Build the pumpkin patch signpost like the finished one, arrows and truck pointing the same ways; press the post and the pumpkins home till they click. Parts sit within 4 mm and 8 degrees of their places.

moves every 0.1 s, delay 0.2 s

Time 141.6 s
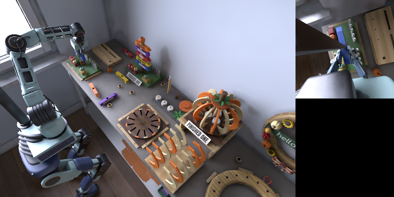C551 R372731541476592529578500563021e331646457

R500506501
hold
hold
R500501500
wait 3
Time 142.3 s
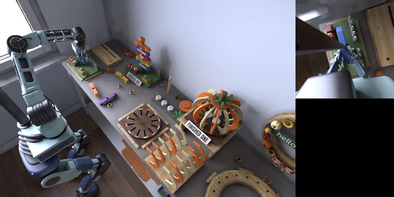C551 R372737541476592530578500563021e331648459

R500500500
hold
hold
hold
R500500500500500500511
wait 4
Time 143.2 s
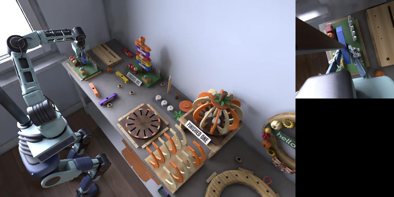C551 R372737541476592530578500563032e331648459

hold
R503491497
R506481494
R511470488500501500500
R517465483500504500500e503483486
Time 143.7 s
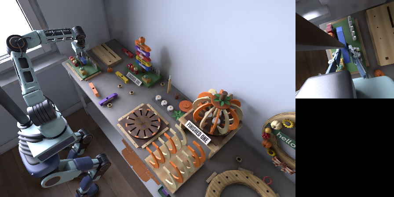C551 R373734540476592530578500563032e331647458

R526476475499509499500e499487487
R535493470498515498500e498491490
R539501469499518498500e498493492
R539503469499518498503e499495494
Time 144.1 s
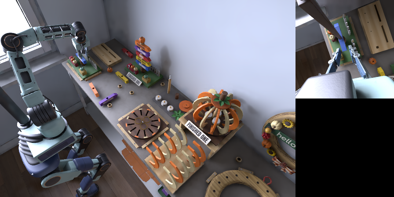C551 R382723532480593532584499555032e332641452

R539503469499518498500e499496496
R539504469500518498500e500497498
R540504469501519498500e501498499
R540503469501519498500e503499500
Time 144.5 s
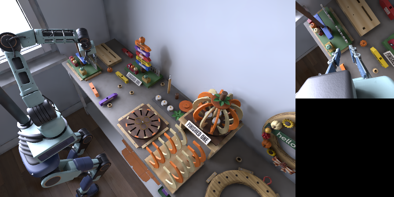C551 R399723518492593535595497530035e332638449

R539503469502518498500e505499501
R539503469503518499503e507499502
R538503469503518499500e510499503
R539502470503518499503e512498504
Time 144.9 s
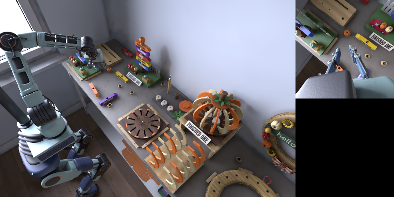C551 R417725504505592539600494501035e333637449

R539502469504518499500e515498505
R539502469505517499500e517498505
R539502469506517499500e520497504
R539503469506518499500e523497504
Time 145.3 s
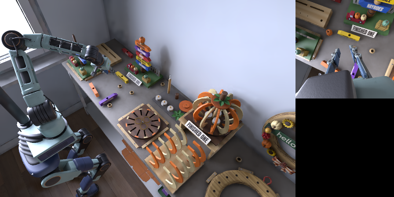C551 R434726490517589542596494474039e339635451

R537503470506517500503e524497503
R534502474506515500500e524498503
R526501480505511500500
R517500486503507500500
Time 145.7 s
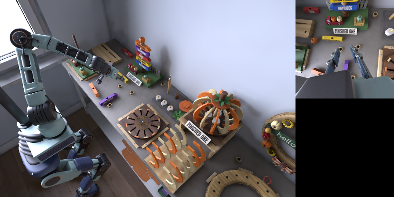C551 R451727477528585545587498450042e349634452

R508500493501504499500
hold
hold
hold
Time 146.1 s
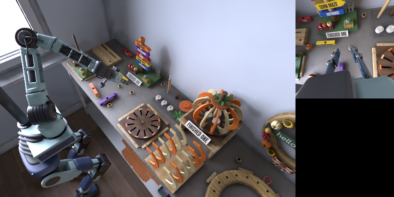C551 R457727472532583546582500442042e356633452

hold
B500498500
B500495500
B500492500
B500488500
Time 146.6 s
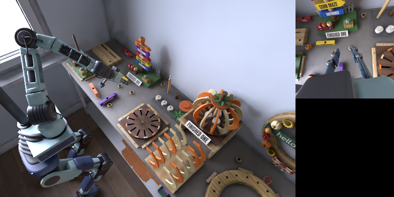C551 R457727472533583546582500442042e356633452

B500484500
B500481500
B500479500
B500476500
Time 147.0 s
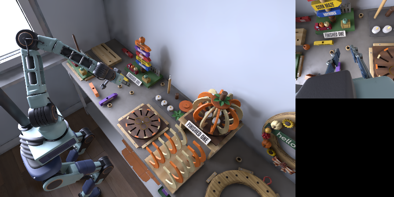C551 R461727468533583546582500442042e359633449

B500473501
B500471501
B500469500
B500467500
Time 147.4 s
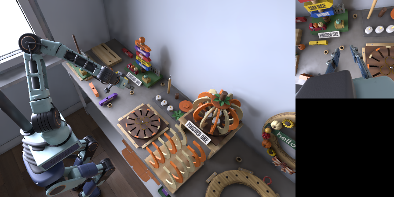C551 R467727460533583546582500442042e365633440

B500465500
B500464500
B500462500
B500462501
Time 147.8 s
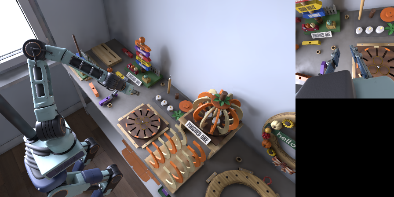C551 R476727449533583546582500442042e374633429

B500462501
B500462500
B500462500
B500463500
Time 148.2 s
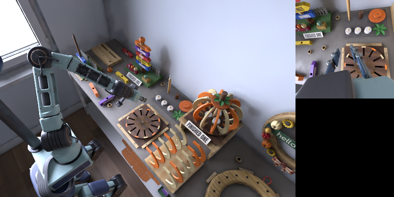C551 R487727436533583546582500442042e385633416

B501463500
B501464500
B500466501
B500468501
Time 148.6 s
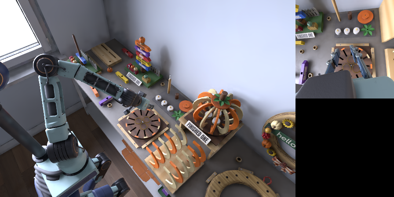C551 R498727423533583546582500442042e396633404

B500470500
B500473500
B500475500
B500477500
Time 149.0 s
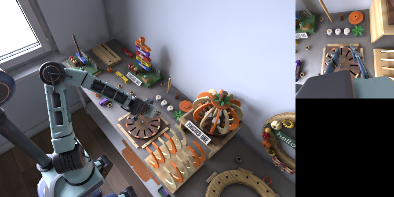C551 R507727412532583546582500443042e405633393

B500480500
B500483500
B500486500
B500490500
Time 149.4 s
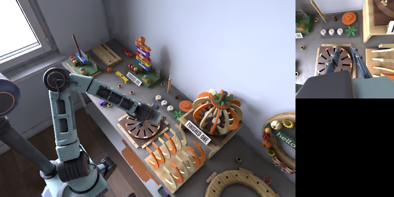C551 R514727404532583546582500443042e412633385

B500493500
hold
hold
hold
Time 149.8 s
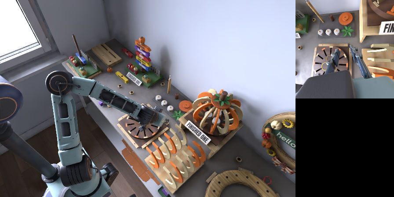C551 R517727401532583546582500443042e415633381

hold
R500498500
R502490500501500501500
R506479500501499502500
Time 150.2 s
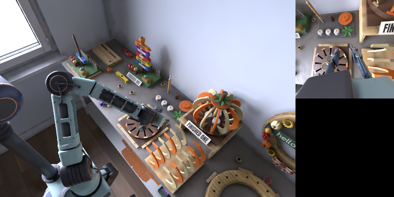C551 R517727401532583546582500443042e415633381

R512468494502499503500
R517462486502498505500e520488487
R523464473501498505500e530489487
R527471464500499505500e537489485
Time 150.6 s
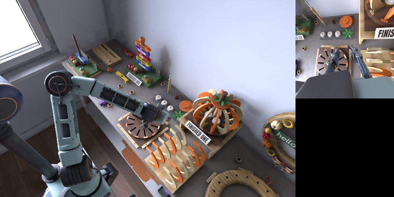C551 R519718400530583547582503443042e417630378

R527479460500499505500e540491484
R527484457500499505500e542494484
R526489456499499504500e542498485
R526491455499499504500e542501485
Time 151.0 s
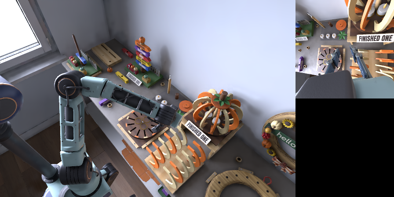C551 R530705386522585548583510445042e432625371

R526494454498499503500e543505486
R527496453498499503500e544508486
R529498454498500503500e546512485
R532501455498500503500e547515483
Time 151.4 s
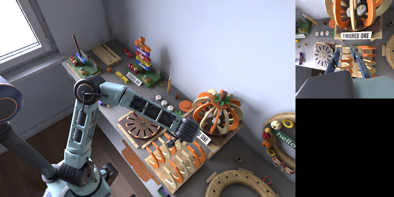C551 R542701366515587547583515447042e451626365

R535505459e547519481
R538509464499500500500e545522480
R541514470e543525480
R544519477499501498500e539527480
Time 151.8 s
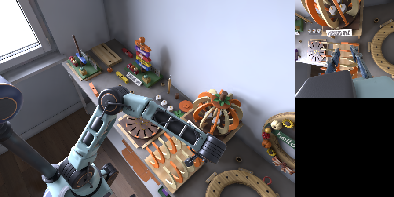C551 R556702347510589545583518447042e472632357

R546524485499502497500e534528483
R546526494500502496500e529528486
R544529503500502494500e524527491
R543531509500502493500e521527495
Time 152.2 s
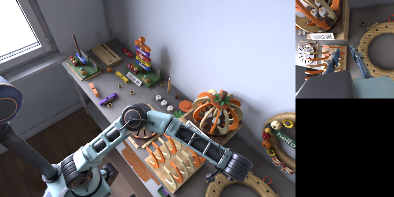C551 R574710336510589544583517447042e490645348

R542532515501502493500
R540532518501502493500
R540533520501502492500
R539532521501503492500
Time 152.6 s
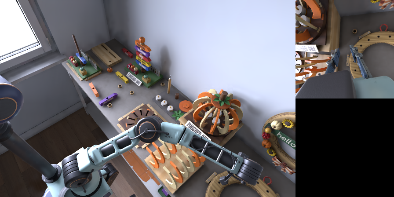C551 R593724339517588545583511446042e500657344

R537531520501503493500
R534528519501502493500
R526521514501502494500
R518514510
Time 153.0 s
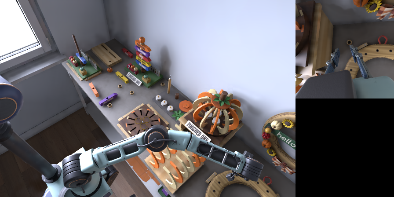C551 R609739348526585545583505444042e507670341

R510506506500501497500e502509502
Re500504506
hold
hold
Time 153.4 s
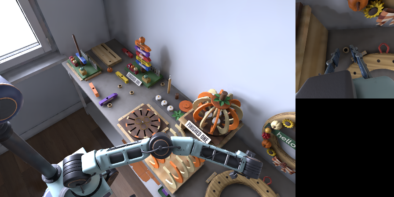C551 R617745352531583546582501443042e510678339

hold
hold
R500507501
R501515502
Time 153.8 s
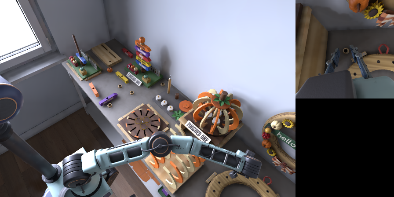C551 R617745352532583546582500442042e510678340

R501520503
R502519503
R501517502
R501513501
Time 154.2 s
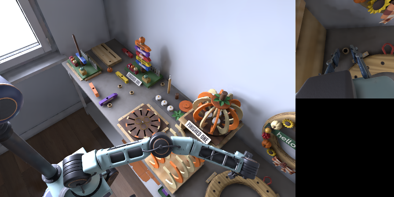C551 R618752353532583546582500443042e510681340

R501507501
hold
R500500500
R500499500500500500475
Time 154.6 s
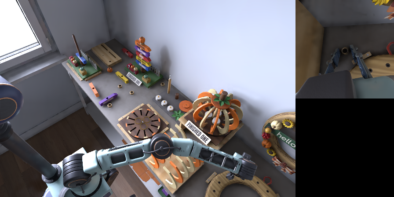C551 R618757354532583546582500442042e511684340

hold
hold
hold
hold
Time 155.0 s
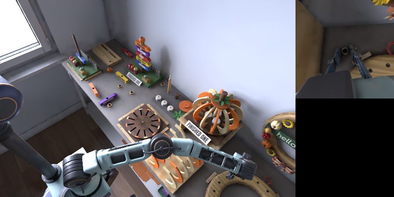C551 R618756354532583546582500442031e511684340

hold
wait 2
R499489499
R497477498
R489467492
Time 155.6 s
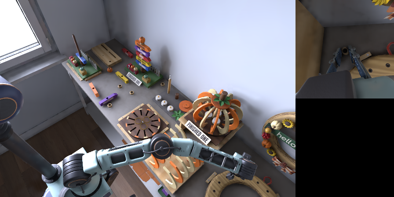C551 R618756354532583546582500442028e511684340

R480464485500500500500e487466513
R472462480501500499500e483461514
R469464476501500499500e480460510
R466465475501499499500e480461506
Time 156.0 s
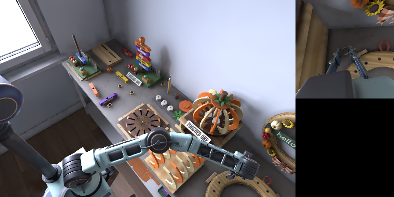C551 R614743350533582546582499442028e507673344

R466465476e479464503
R463466482e477466505
R461466490e475468508
R458468501500499503500e471468511
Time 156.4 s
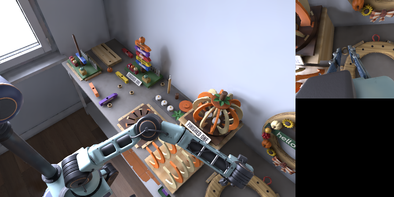C551 R599727340535581547582498442028e498655347

R457471509499499505500e469471513
R456474518499498507500e467474515
R457478525498498508500e467479516
R459481530498498508500e466482517
